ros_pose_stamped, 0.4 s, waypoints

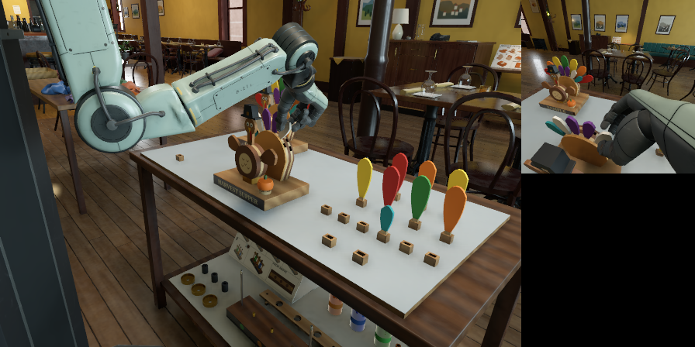R 422 334 202, -34 39 -85, 77 64 -1, 21, tips 19 36 148, 31 75 150, 8 76 150, -13 50 73. Base. Camera 370 -538 420, -2 93 -38, 100 2 1
pose: {position: {x: 0.4216, y: 0.3339, z: 0.2015}, orientation: {x: -0.409, y: -0.872, z: -0.109, w: 0.247}}
gripper: {position: 0.0209}
thumb: {thumb_x: 0.0191, thumb_y: 0.0356, thumb_z: 0.1484}
index: {index_x: 0.0306, index_y: 0.0754, index_z: 0.1502}
middle: {middle_x: 0.0085, middle_y: 0.0756, middle_z: 0.1497}
ring: {ring_x: -0.0134, ring_y: 0.0498, ring_z: 0.0727}
base: {forward: 0.0000, left: 0.0000, turn_left: 0.000}

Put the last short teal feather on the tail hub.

pose: {position: {x: 0.4490, y: 0.3020, z: 0.2135}, orientation: {x: -0.412, y: -0.878, z: -0.101, w: 0.223}}
gripper: {position: 0.0244}
thumb: {thumb_x: 0.0192, thumb_y: 0.0338, thumb_z: 0.1483}
index: {index_x: 0.0306, index_y: 0.0779, index_z: 0.1502}
middle: {middle_x: 0.0085, middle_y: 0.0779, middle_z: 0.1497}
ring: {ring_x: -0.0133, ring_y: 0.0488, ring_z: 0.0787}
base: {forward: -0.0001, left: 0.0000, turn_left: 0.000}
